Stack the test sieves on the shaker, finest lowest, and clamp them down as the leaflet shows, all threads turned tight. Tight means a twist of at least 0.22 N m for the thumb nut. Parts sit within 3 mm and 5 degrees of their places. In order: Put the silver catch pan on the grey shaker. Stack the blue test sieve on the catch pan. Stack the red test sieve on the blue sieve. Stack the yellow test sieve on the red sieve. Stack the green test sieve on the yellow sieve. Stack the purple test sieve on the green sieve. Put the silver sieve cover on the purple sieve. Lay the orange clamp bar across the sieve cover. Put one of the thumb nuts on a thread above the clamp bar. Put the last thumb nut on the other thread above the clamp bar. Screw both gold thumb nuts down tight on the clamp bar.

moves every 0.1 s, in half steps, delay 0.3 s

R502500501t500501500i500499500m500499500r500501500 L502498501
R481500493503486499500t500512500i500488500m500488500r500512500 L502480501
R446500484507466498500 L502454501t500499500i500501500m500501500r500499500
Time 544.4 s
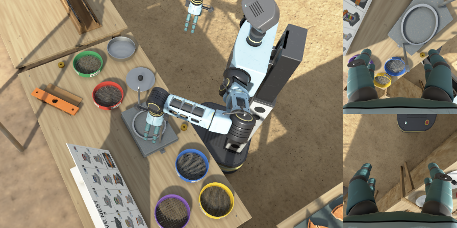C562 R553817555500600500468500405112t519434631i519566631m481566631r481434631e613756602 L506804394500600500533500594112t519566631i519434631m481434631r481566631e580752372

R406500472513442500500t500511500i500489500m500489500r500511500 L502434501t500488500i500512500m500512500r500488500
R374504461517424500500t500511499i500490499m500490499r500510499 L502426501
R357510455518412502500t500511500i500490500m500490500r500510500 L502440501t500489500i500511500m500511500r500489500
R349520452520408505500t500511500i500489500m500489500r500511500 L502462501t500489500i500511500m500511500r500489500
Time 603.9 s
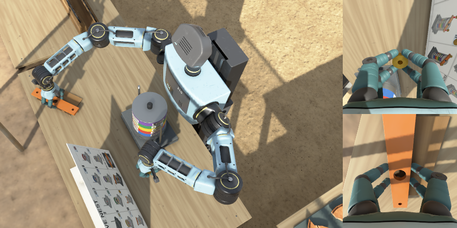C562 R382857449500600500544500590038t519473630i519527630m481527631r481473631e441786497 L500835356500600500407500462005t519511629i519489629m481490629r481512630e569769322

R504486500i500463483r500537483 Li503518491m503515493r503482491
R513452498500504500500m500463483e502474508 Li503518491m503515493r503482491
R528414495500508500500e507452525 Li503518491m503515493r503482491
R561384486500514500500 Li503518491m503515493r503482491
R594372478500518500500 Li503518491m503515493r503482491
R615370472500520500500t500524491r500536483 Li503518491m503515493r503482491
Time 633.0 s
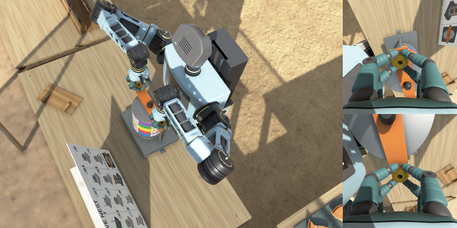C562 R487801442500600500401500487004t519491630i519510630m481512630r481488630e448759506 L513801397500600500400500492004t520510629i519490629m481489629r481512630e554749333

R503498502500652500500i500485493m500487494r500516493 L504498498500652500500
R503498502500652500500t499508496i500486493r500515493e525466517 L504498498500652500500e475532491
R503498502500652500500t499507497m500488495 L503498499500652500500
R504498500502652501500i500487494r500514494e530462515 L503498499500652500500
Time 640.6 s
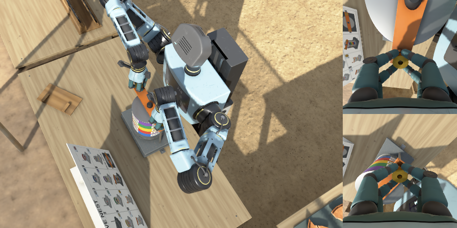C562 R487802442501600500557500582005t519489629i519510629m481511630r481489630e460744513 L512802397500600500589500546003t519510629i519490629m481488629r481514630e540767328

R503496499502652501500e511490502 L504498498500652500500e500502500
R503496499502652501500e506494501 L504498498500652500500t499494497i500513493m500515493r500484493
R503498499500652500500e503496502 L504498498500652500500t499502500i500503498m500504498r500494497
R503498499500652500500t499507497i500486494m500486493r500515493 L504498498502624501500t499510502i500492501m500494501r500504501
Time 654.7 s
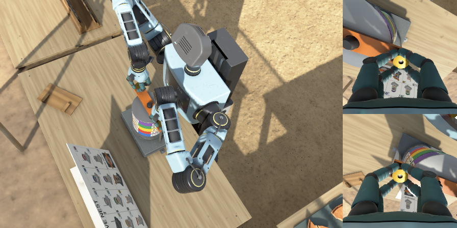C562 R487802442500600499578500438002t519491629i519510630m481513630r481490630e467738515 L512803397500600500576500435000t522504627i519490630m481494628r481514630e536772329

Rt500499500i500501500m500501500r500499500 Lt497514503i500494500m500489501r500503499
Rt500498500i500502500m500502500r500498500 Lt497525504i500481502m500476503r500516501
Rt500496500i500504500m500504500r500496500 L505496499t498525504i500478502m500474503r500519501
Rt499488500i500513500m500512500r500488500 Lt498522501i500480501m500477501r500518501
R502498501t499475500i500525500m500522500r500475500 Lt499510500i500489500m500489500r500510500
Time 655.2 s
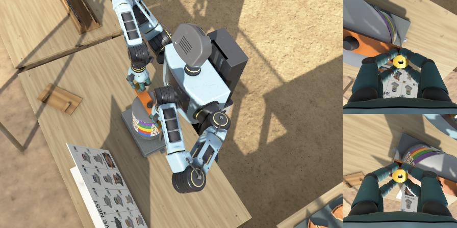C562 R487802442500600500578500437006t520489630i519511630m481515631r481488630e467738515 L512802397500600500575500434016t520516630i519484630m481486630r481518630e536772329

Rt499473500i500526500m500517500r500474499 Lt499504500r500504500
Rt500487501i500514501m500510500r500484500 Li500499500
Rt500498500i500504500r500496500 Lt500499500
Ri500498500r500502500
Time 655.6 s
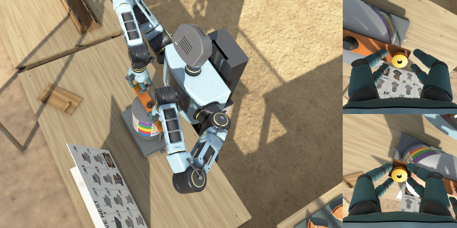C562 R487802442500600500578500437048t519467630i519531631m481531631r481469631e467738515 L513802397500600500575500434053t519535631i519466631m481465631r481534631e536772329

Rt500503500i500498500r500503500
hold
hold
R502498501 L502498501
R501472503 L504472498e506484501
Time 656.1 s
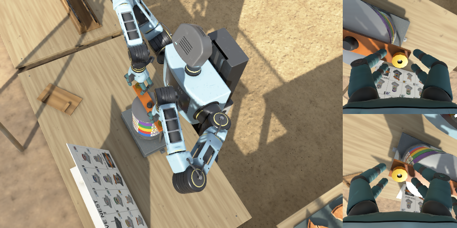C562 R487802442500600500577500437053t519466631i519535631m481534631r481465631e467738515 L513802397500600500575500434053t519534631i519466631m481465631r481534631e536772329

R499432506e499506509 L506432494e513462505
R485406535e495526536 L521408468e550450494
R462404575e495550573 L544404428e590468476
R446424603 L558422402e619492462
R444446611 L565444394e639498467
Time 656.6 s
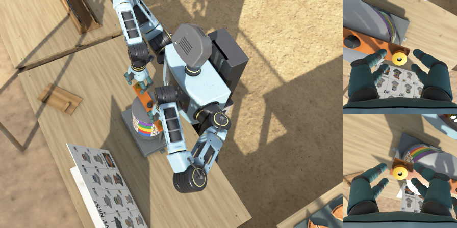C562 R487796442500600499577500437052t519466631i519534631m481534631r481465631e467739517 L513796396500600500575500434053t519534631i519466631m481465631r481534631e539767329

R455468587e497564565 L552468417e620498479
R474484554 L534484448e579496490
hold
hold
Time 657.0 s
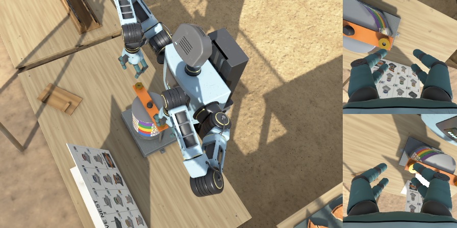C562 R479785457500600498577499437052t519466631i519534631m481534631r481465631e467750532 L521785382499600500575501434053t519534631i519466631m481465631r481534631e559766324

hold
L502498501500500500500
hold
hold
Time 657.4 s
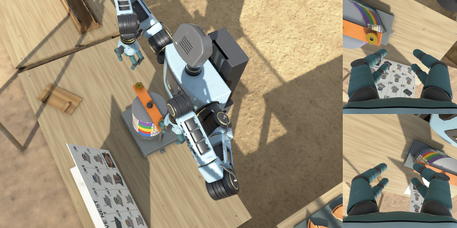C562 R476783461500600499577499437052t519466631i519534631m481534631r481465631e467752533 L524783377500600500575500434053t519534631i519466631m481465631r481534631e563765323

L502500501
hold
hold
hold
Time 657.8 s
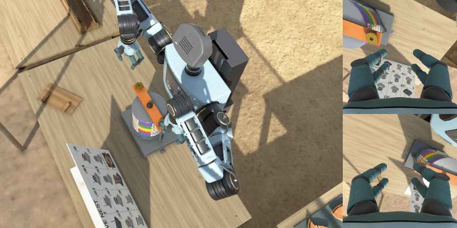C562 R476783461500600500577500437052t519466631i519534631m481534631r481465631e467752533 L524783377500600500575500434053t519534631i519466631m481465631r481534631e563765323

hold
hold
hold
hold
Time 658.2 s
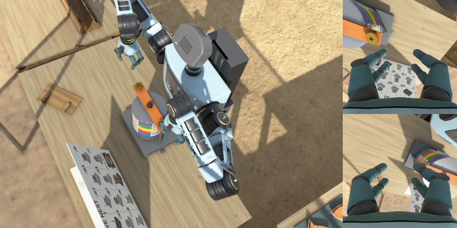C562 R476783461500600500577500437052t519466631i519534631m481534631r481465631e467752533 L524783377500600500575500434053t519534631i519466631m481465631r481534631e563765323

hold
hold
hold
hold
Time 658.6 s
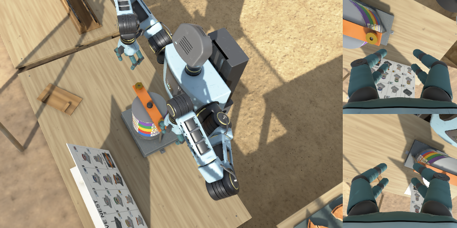C562 R476783461500600500577500437052t519466631i519534631m481534631r481465631e467752533 L524783377500600500575500434053t519534631i519466631m481465631r481534631e563765323

done
